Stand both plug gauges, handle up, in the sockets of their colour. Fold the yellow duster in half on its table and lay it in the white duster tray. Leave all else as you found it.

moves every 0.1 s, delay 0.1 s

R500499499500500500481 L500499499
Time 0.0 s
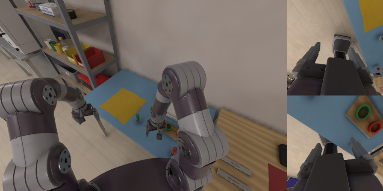C546 R516670333500600500597500525094e524546312 L415654346500600500597500525094e431549299

R496499504
R488499512500499500500
R479499521
R472499529501499500500
R472499528
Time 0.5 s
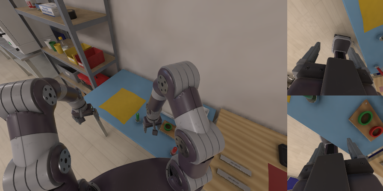C546 R507670342500600499597500526075e519548316 L415654346500600500597500525094e431549299

R478499522
R487498512
hold
R500499500
L501499499
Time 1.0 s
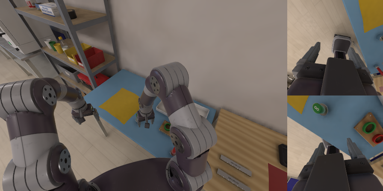C546 R501670348500600500597500526075e516550318 L415654346500600500597500525094e431549299

hold
hold
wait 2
R501499498
hold
hold
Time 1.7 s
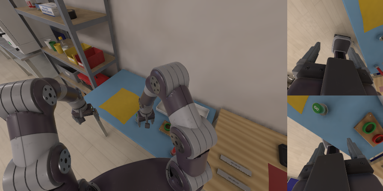C546 R501670348500600500597500526075e516550318 L415654346500600500597500525094e431549299

hold
B501502497
B504508490
B508517479
R498499500 B513526468
B518534458
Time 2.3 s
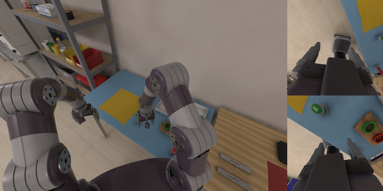C546 R500670348500600500597500526075e514550318 L414654346500600500597500525094e428549300

B522540450
B525546441
B528552433
B531556429
B534560424
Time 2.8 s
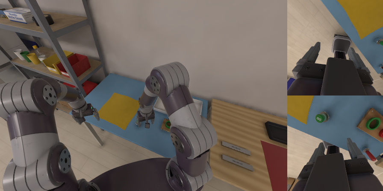C546 R501670348500600500597500526075e514550318 L415654346500600500597500525094e428549302

B535561421
B535562419
B535561421
B535561422
B533558426
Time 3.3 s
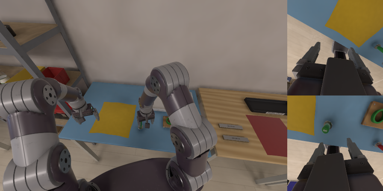C546 R501670348500600500597500526075e515550318 L415654347500600500597500525094e429549302

B530554430
B528550435
B524544444
B520538452
B516531460
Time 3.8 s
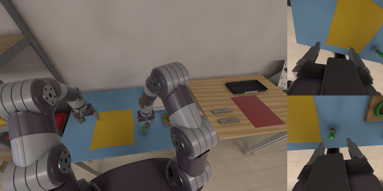C546 R502670348500600500597500526075e516550318 L415655346500600500597500525094e430549300

B512523471
B507514482
B503506493
hold
hold
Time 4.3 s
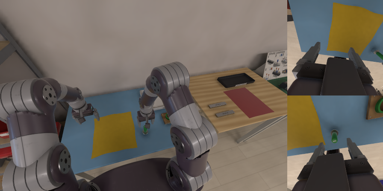C546 R502670348500600500597500526075e517550317 L416654346500600500597500525094e432549298

hold
hold
R499508499500500500490
R500518499
R500525498
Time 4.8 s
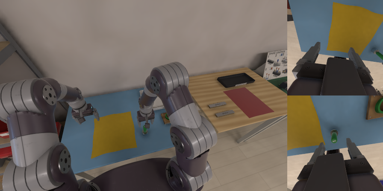C546 R501671348500600500597500526065e516551319 L415654346500600500597500525094e431549299

R500528498
R499529499
R499529498
R499524498
R500518498
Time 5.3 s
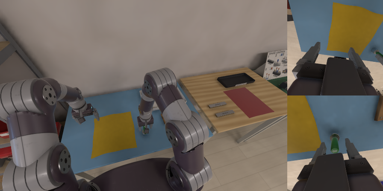C546 R501687347500600500597500526065e511563328 L415654346500600500597500525094e431549298

R500509499
R501503499
hold
R501499499500500500460
R500499499500500500460
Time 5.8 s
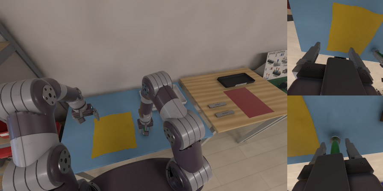C546 R501691347500600500597500526064e510566329 L415654346500600500597500525094e431549299

R500499499500500500460
R501499499500500500475
hold
hold
R501497500
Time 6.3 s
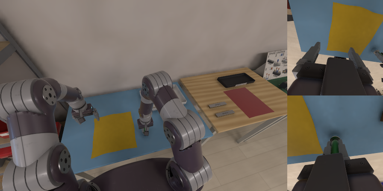C546 R501691347500600500597500526024e510566329 L415654346500600500597500525094e431549298

R502488500
R504476502
R512465507500501500500
R521461513501502500500
R532470521501503500500
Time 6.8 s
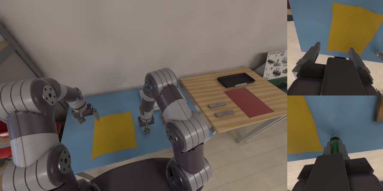C546 R504681349500600500597500525024e517556324 L415654346500600500597500525094e431549298

R541482528500504500500
R545490531500504500500
R546491532500503499500
R545491531500502499500
R545490531
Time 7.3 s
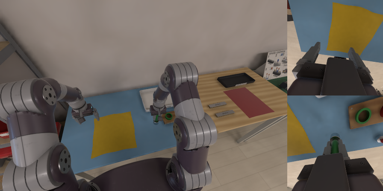C546 R525674364500600499598500520024e532556329 L415654346500600500597500525094e431549298

R544490530
R542491529
R534495523
R525500516501499499500
R514505509
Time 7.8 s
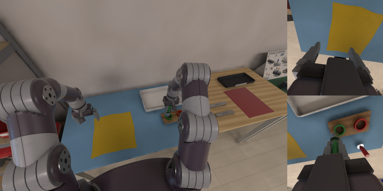C546 R544671378499600499598501519024e542560334 L415654346500600500597500525094e430549298

R506508504
R502510501
R500509499
R499505499
hold
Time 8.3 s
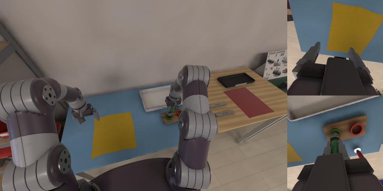C546 R547677380500600500598500520024e543564336 L415654346500600500597500525094e430549298

hold
R500497499
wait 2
R500499499
R500501498
R500503498
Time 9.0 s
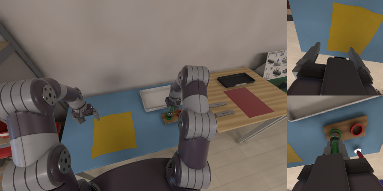C546 R547677380500600500598500520024e543564337 L415654346500600500597500525094e430549298

R500503498
R500503498
R500503498
R500503499
R500503499
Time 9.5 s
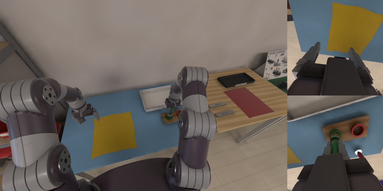C546 R547681380500600500598500520024e544566338 L415654346500600500597500525094e430549298

R500504499
R499504498
R499503499
R500503499
R500503499
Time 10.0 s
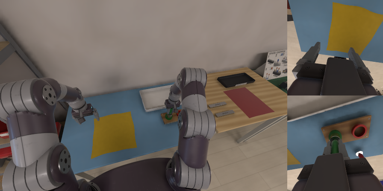C546 R547684380500600500598500520024e544568339 L415654346500600500597500525094e430549298

R500503499
R499503499
R499503499
R500503499
R500503499
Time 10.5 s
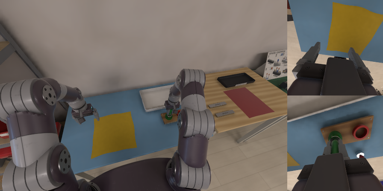C546 R547687380500600500598500520024e544570340 L415654346500600500597500525094e430549298

R500497499
hold
hold
hold
hold
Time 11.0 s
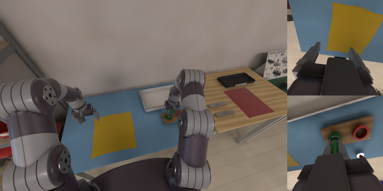C547 R547686380500600500598500520024e544570340 L415654346500600500597500525094e430549298

hold
R500499499501500500531
hold
hold
hold
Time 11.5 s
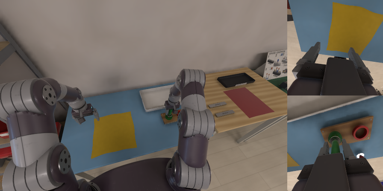C546 R548686380500600501598500520055e544570340 L415654346500600500597500525094e431549298

R500494498
R500484498
R500471499
R500459498
R506458493500500500520
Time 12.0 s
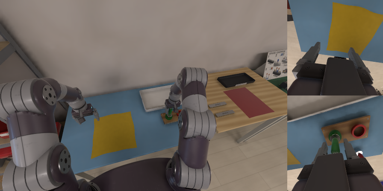C546 R548678380500600501598500520055e543562335 L415654346500600500597500525094e430549298

R517466485
R529478478
R537492472
R541501469
R542504469499501500500
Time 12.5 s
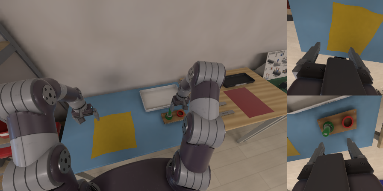C546 R560666371500600501598500520075e551553326 L415654346500600500597500525094e430549299

R541504468
R540503469499502500500
R535505472
R527508479500502499500
R516511487
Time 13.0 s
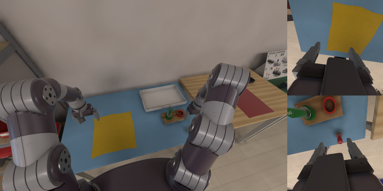C546 R580669357499600501598501518075e562553320 L415654346500600500597500525094e430549299

R508514493
R503512497
hold
hold
R499499499
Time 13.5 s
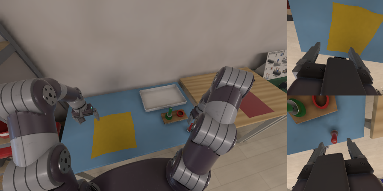C546 R583674354500600501599500517075e565556321 L415654346500600500597500525094e430549298

hold
R499504499500500500490
R499512499
R499520498
R499525498
